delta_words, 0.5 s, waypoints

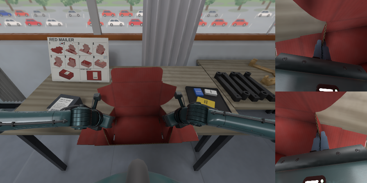R 138 487 363, -27 80 54, 90 1 44, 2. L -134 487 355, 23 80 56, 93 -1 -36, 2. Base. Head 0 41. Camera 534, 0 66 75, 100 0 0

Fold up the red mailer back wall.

R right 1 up 1 away 1 tipleft 1 open 18 L down 2 near 1 tipnear 1 cw 1 close 2 E499500
